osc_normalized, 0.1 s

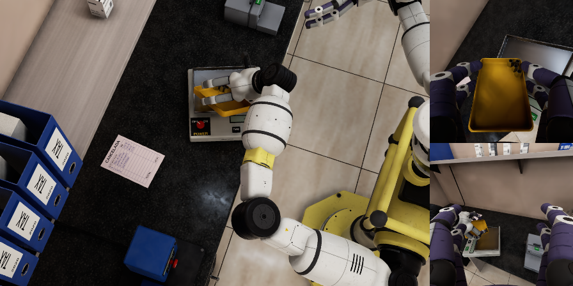R 628 -406 514, 88 42 -22, 42 -91 -3, 202, tips 29 -117 235, 29 116 235, -29 116 235, -29 -116 235. L 805 -94 193, 61 -3 -79, -59 -69 -43, 98, tips 29 62 234, 29 -62 234, -29 -79 234, -29 79 235. Camera 480 778 2077, 13 -33 -93, -92 -40 1

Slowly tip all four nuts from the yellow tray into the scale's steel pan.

[0.000, 0.001, 0.000, 0.000, 0.000, 0.000, -1.00, 0.000, 0.000, 0.000, 0.000, 0.000, 0.000, 0.000, 0.000, 0.000, 0.000, 0.000, 0.000, 0.021, -0.006, 0.011, 0.066, 0.006, -0.086, 0.03, 0.000, 0.000, 0.000, 0.000, 0.000, 0.000, 0.000, 0.000, 0.000, 0.000, 0.000, 0.000]
